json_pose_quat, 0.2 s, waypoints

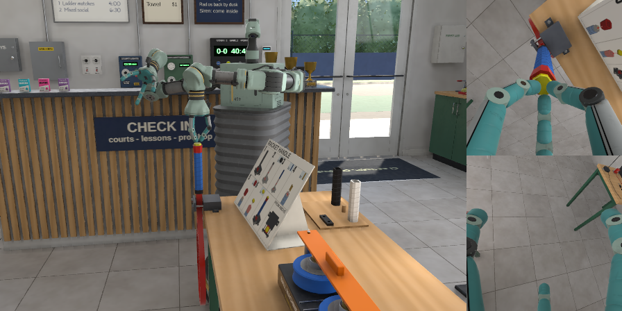R 391 -410 441, 81 7 -59, 3 -100 -8, 142, tips 0 -82 147, 71 41 147, -71 41 147. L 548 -20 284, 1 0 -100, -47 88 0, 10, tips 0 12 146, 12 -7 147, -12 -6 147. Base. Camera 1853 718 598, -88 -40 -25, -41 91 -1
{"right": {"position": [0.391, -0.410, 0.441], "rotation": [0.042, -0.891, 0.002, -0.452], "gripper": 0.142, "thumb": [0.000, -0.082, 0.147], "index": [0.071, 0.041, 0.147], "middle": [-0.071, 0.041, 0.147]}, "left": {"position": [0.548, -0.020, 0.284], "rotation": [0.003, -0.243, 0.970, 0.001], "gripper": 0.010, "thumb": [0.000, 0.012, 0.146], "index": [0.012, -0.007, 0.147], "middle": [-0.012, -0.006, 0.147]}, "base": [0.000, 0.000, 0.000]}

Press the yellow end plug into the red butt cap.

{"right": {"position": [0.390, -0.410, 0.441], "rotation": [0.041, -0.891, 0.002, -0.453]}, "left": {"gripper": 0.002, "thumb": [0.000, 0.008, 0.146], "index": [0.008, -0.004, 0.147], "middle": [-0.008, -0.004, 0.147]}}
